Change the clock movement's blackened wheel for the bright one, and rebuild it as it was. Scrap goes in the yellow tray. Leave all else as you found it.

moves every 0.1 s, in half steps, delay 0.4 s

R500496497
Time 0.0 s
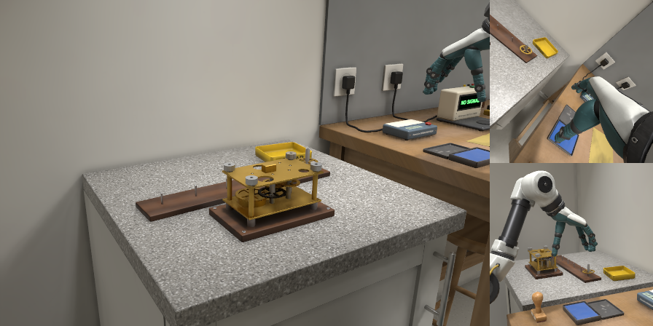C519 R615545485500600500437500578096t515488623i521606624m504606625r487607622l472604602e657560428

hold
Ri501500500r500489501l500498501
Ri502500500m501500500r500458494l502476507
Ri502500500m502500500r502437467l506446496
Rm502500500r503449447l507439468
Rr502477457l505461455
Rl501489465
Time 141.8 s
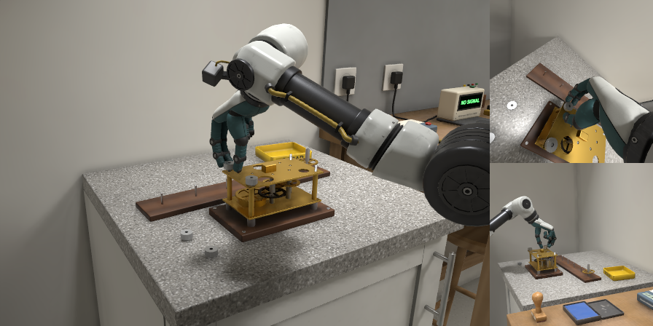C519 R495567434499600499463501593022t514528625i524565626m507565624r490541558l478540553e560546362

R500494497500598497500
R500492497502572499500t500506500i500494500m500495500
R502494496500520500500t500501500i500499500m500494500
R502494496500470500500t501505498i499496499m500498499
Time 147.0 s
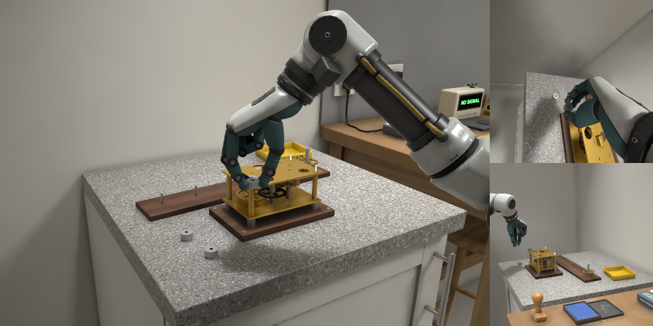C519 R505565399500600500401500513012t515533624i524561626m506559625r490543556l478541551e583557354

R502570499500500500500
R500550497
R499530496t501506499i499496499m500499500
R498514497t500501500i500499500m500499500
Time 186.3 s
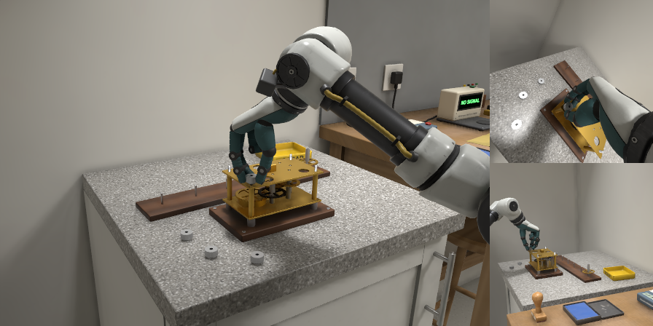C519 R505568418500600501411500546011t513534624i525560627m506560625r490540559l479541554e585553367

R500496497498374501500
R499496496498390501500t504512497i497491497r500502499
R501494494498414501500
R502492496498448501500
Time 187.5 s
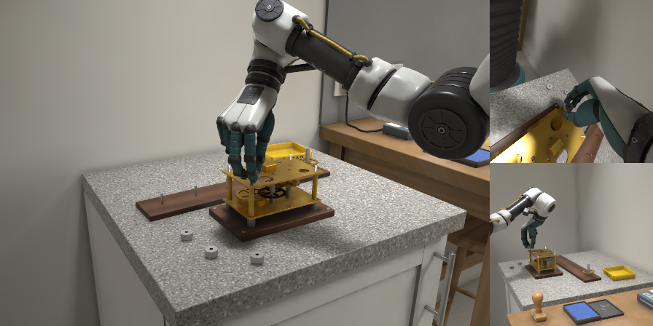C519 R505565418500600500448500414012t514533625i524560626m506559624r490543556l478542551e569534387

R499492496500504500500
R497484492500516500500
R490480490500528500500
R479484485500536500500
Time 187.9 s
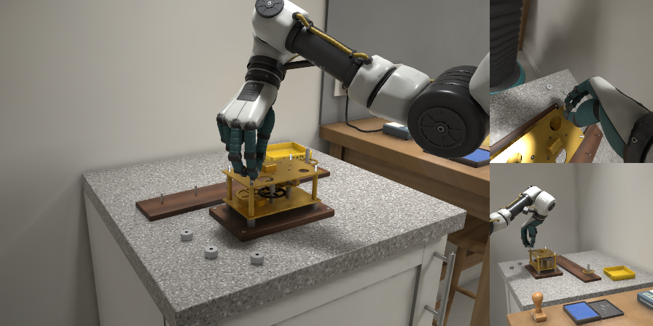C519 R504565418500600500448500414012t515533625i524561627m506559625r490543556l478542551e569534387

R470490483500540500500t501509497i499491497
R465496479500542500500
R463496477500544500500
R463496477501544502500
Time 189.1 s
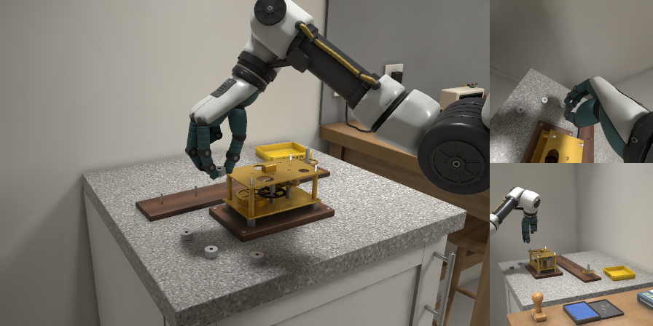C519 R490562410500600499406500466012t514533624i525560626m506559625r490543556l478542551e567544374

R465512479500544500500
R465526479500542500500t502511497i497491497
R470544480500536500500t502512497
R479572485502526499500
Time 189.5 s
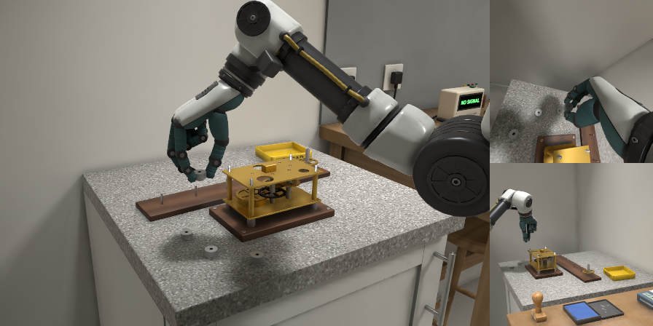C519 R483562407500600500400500494012t514533624i525560626m506559625r490543556l478542551e561546363

R490594490503514500500
R496598495503506500500t503513497i498490497m500496499
R500582497
R500560497
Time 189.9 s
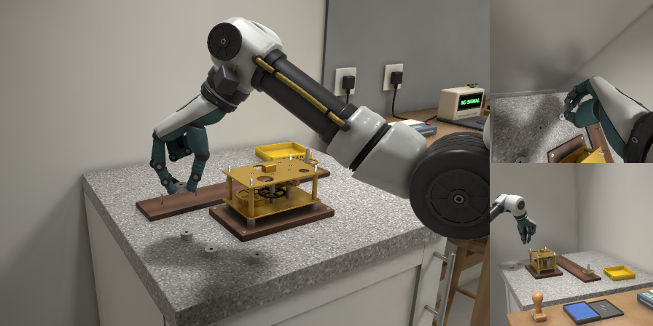C519 R476569403500600499402500520012t514533624i524560626m506559625r490543556l478542551e558548353

R500536497t501508498i499494498m500498499
R500518497500500500500t500501500i500499500m500500499
Rt500498500i500502500m500502500
Rt500496500i499504500m500504500
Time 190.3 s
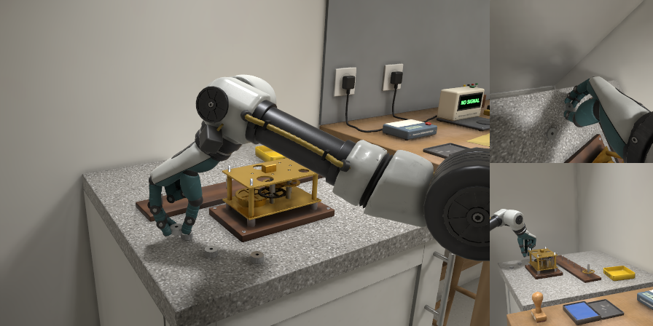C519 R475587403500600500403500524012t514534625i524560626m506559625r490543556l478542551e561550350

Rt500493499i500509499m500508500r500499501l500499501
Rt501491499i500510499m500510500r500500503l500499504
Rt501493499i500509498m500505500r500499504l500499503
Rt501498500i499502500r500499503l501499505
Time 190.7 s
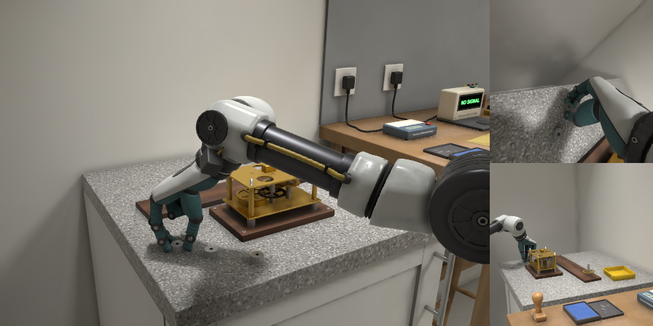C519 R475590403500600500403500524015t514531625i525561627m506561625r490543556l478542551e561550350

Ri500498500r500497504l501499504
R500478497r500498504l501499504
R500456497i500498500
R500428497r500500502
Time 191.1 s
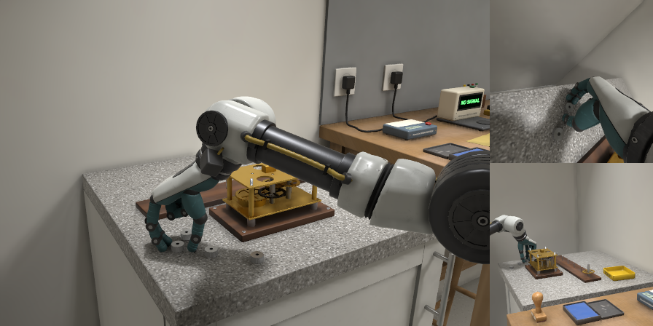C519 R475591403500600500403500524033t514523624i524572625m506570625r490542559l478540554e561550350

R500414497r500500502l500500501
R503404500500502500500
R508404504500504500500t500502500i500498500m501498500r500500502
R526414518500514500500t501505499m500499500r500501500
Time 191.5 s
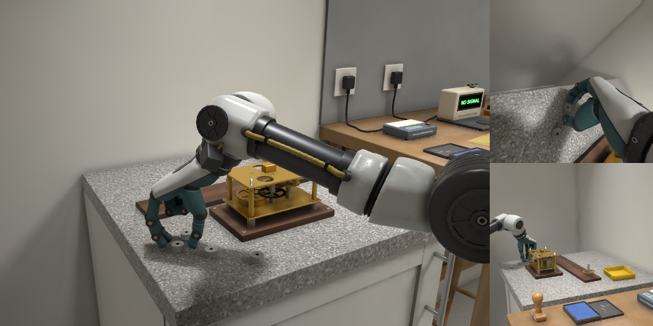C519 R475586403500600500403500524030t515524624i524569625m506569625r490540564l479539559e560550350

R545426534500526500500t500502500i500499500r500500501
R569452553500542500500
R586474566500552500500
R595492571499556498500
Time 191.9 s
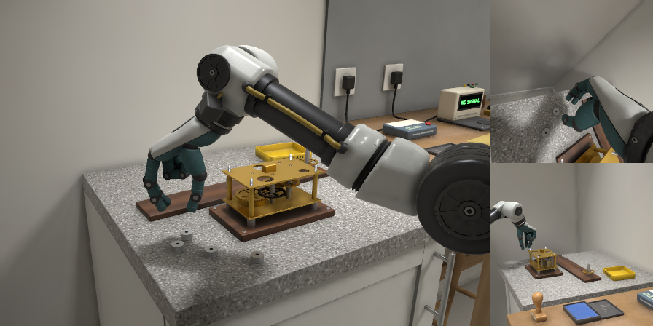C519 R476569403500600500403500526028t515525624i524568625m506568625r490540566l478539560e557548353

R596496573500556497500
R594498573502556499500
R591496569502556499500
R578496559500548500500
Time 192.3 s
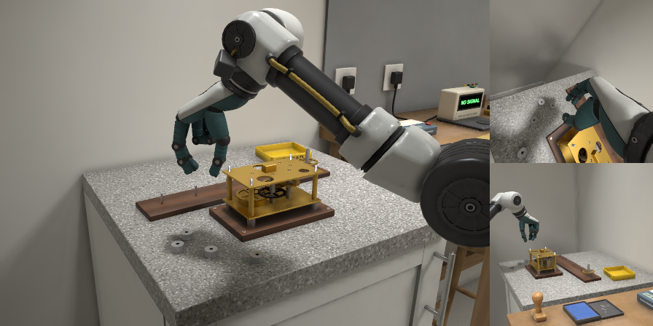C519 R489561415499600500415499552027t515526624i524567625m506568625r490540566l478539560e566550359

R560496545500536500500
R533496525500520500500
R514498509
R502496499502502499500
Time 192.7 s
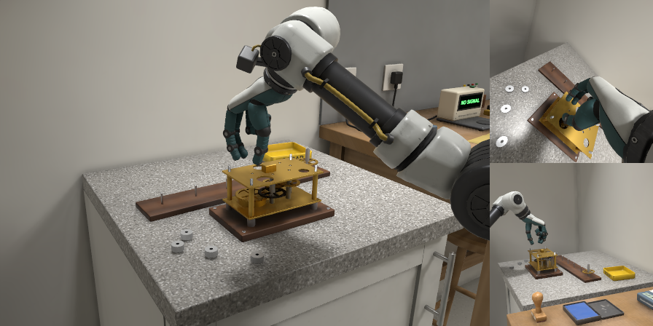C519 R507561429500600500439500579027t515526624i524567625m506568625r490540566l478539560e578551367

hold
hold
hold
R500514497
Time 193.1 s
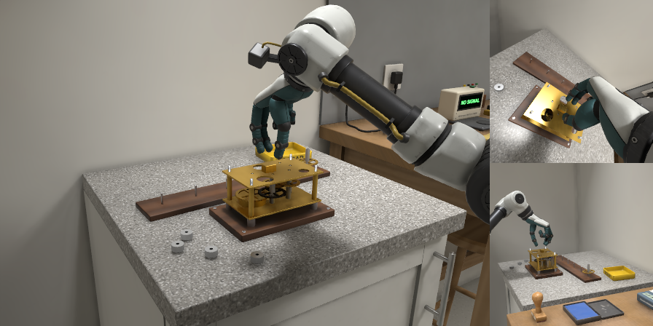C519 R513561434500600500450500586027t515526624i524567625m506568625r490540566l478539560e581551370

R502528496t500504500i500496500m501496500
R502538496t501506499i500497500m500498500r500500499
R500530497500500500500t500503500i500497500m500497500
R500520497t501508498i499496499m500497499l501500499
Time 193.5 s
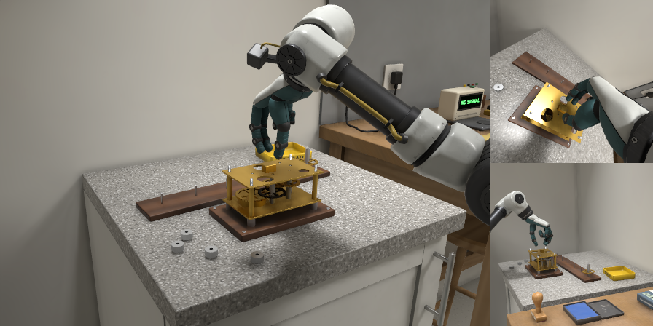C519 R513561434500600500450500586027t515526624i524567625m506568625r490540566l478539560e581551370

Rt501515495i499492497m500493497r500500497l501500497
Rt502520493i499490497m500491497
Rt499494502i500501501m500502501r500500501l500500501
Rt500501500i500497500m500498500r500501501l500500501
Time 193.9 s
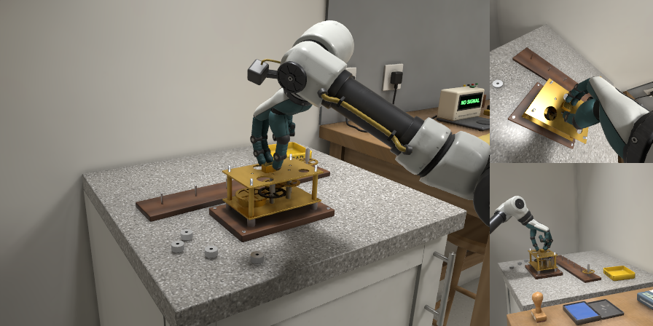C519 R513568434500600500450500586019t515531624i524565625m506565625r490540566l478539560e583553367

Rt501511496i499492498m499494498r500501499l500501499
Rt502520492i498489496m499490496r500500497
Ri498489496r500500497l501500497
Rt502519493i498488496m500490496r500500497l501501498
Rr500500497l501501498
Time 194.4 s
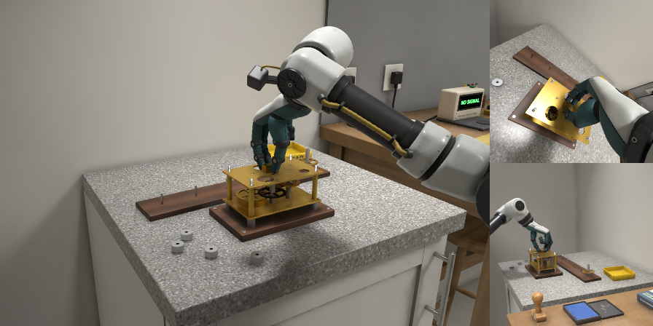C519 R513568434500600500450500586012t516536623i524563625m506563625r490540565l479539558e583553367

Rl500500498
Rr500501497l500500498
hold
R500492497m499489496r500501498l500501498
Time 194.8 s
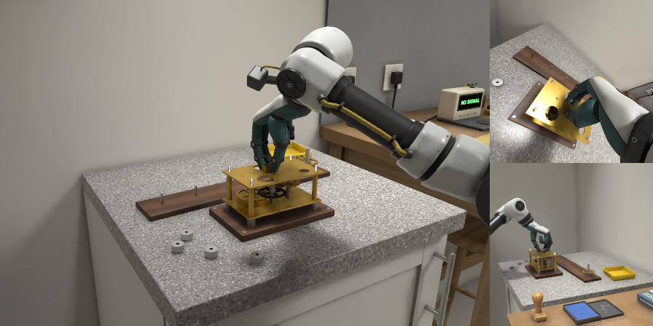C519 R513569434500600500450500586009t515538623i523562625m506562624r490540561l479540555e583553367

R500484497
R500474497r500501498
R500464497
R499458496
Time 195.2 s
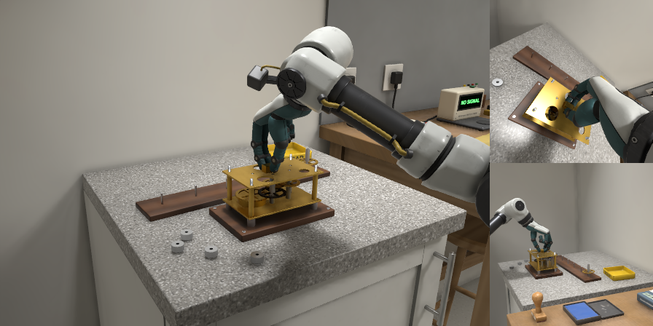C519 R513569434500600500450500586009t515538623i523562625m506562624r490541558l479541553e583553367

R499454496r499502499l500501499
R499460496
R498472494
hold
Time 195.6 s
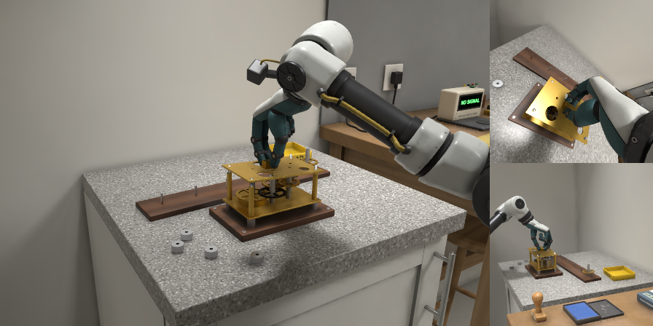C519 R513565434500600500450500586009t515538623i523561625m506562625r490542556l478541552e582552369

hold
hold
hold
hold
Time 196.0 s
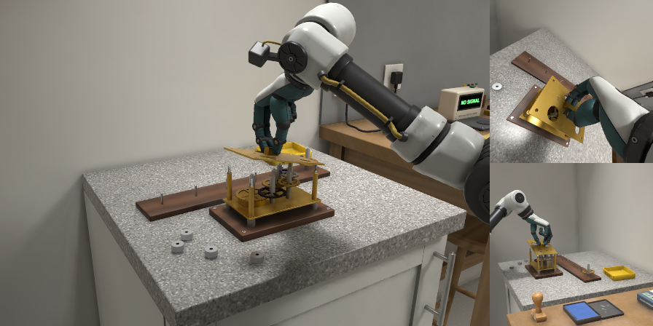C519 R514560434501600500450500587009t514538623i523561625m506562625r490543555l478542551e581551370

R503496500
R503496500
hold
hold
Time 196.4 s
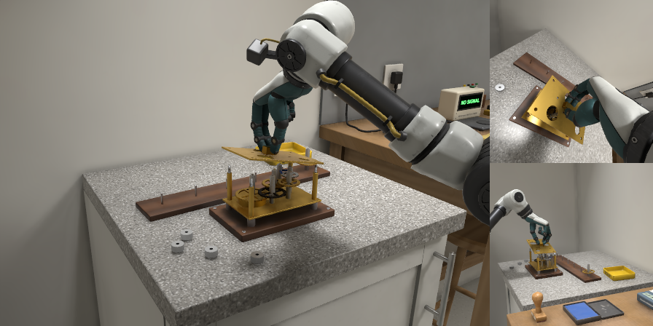C519 R513560433500600500450500586009t515538623i523561625m506561625r490543555l478542551e581551370

hold
R507494500500492500500
R518494504500482500500
R530494510500472500500
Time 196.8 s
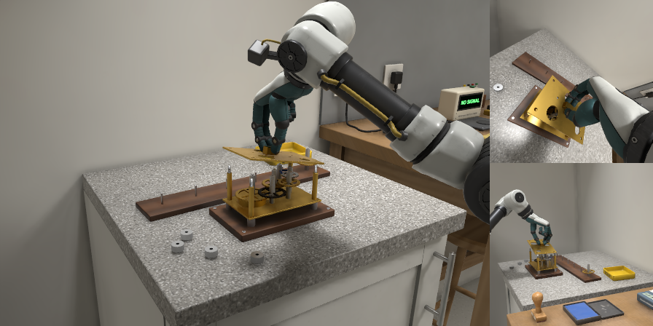C519 R513560434500600500450500586009t515538623i523561625m506561625r490543555l478542551e581551370

R537492513500464500500
R540494513500460500500
R540494513500458500500
R540494513500458500500
R540492513500458500500
